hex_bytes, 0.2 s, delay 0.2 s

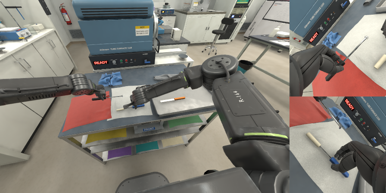R -64 486 385, 0 100 0, -39 0 92, 22, tips 12 22 105, 18 57 106, 3 56 105, -11 57 102, -23 58 92. L -249 421 397, 0 100 0, 0 0 -100, 8, tips 13 -27 105, 18 -49 106, 3 -47 105, -10 -45 102, -23 -44 92. Base. Camera 503, 0 72 69, 100 0 0

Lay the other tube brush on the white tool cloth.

7EE807726800800800B91800800800800800800800800800800800800800800800800800800800800800FFF800800800800800800800800800800800800800800800800800800
